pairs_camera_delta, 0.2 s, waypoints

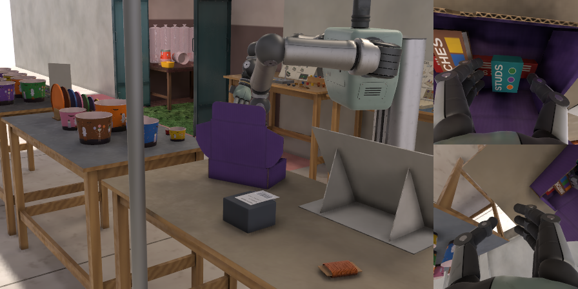R 72 -109 2202, -33 94 -6, 22 1 -98, 29, tips 0 -24 145, 23 23 147, 0 23 147, -23 23 147. L 149 88 1941, -4 98 20, 87 14 -48, 79, tips 0 49 145, 23 -47 146, 0 -48 147, -23 -48 147. Base. Camera 625, 1 -97 -25

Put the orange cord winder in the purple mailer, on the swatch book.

R: position x=+0 y=+0 z=+0 grip=-1 thumb thumb_x=+0 thumb_y=+0 thumb_z=+0 index index_x=+0 index_y=+1 index_z=-1 middle middle_x=+0 middle_y=+0 middle_z=+0 ring ring_x=+0 ring_y=+0 ring_z=+0 | L: position x=+0 y=-15 z=-3 grip=+1 thumb thumb_x=+0 thumb_y=+0 thumb_z=+0 index index_x=+0 index_y=+0 index_z=+0 middle middle_x=+0 middle_y=+0 middle_z=+0 ring ring_x=+0 ring_y=+0 ring_z=+0 | base forward=+0 left=+0 turn_left=+0.0
